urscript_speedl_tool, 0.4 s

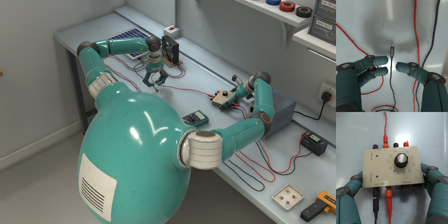R 274 1126 1419, -51 77 38, 57 -3 82, 103, tips 0 -60 146, 12 60 147, -12 61 146. L -74 1118 1532, 1 100 1, -87 1 -50, 13, tips 0 15 129, 12 -15 131, -12 -14 131. Base. Camera 1147, -1 65 76, 100 1 0

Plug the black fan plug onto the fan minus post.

speedl(in_tool([0.000, 0.000, 0.000, 0.00, 0.00, 0.00]), a=5) # right
rq_move(76) # right
set_thumb([0.000, 0.000, 0.000]) # right
set_index([0.000, 0.000, 0.000]) # right
set_middle([0.000, 0.000, 0.000]) # right
speedl(in_tool([0.018, 0.002, 0.056, -0.02, -0.01, 0.00]), a=5) # left
rq_move(220) # left
set_thumb([0.000, 0.004, 0.000]) # left
set_index([0.000, -0.004, 0.000]) # left
set_middle([0.000, -0.004, 0.000]) # left
set_base([0.000, 0.000, 0.000])
